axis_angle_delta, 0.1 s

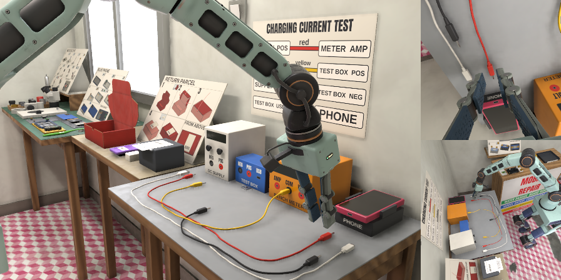R 638 -280 814, 34 -1 -94, 1 100 -1, 23. Base. Camera 47 -700 1152, 58 77 -25, 80 -60 -1

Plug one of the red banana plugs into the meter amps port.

position: 0.4 0.0 -0.6
base: 0.0 0.0 0.0
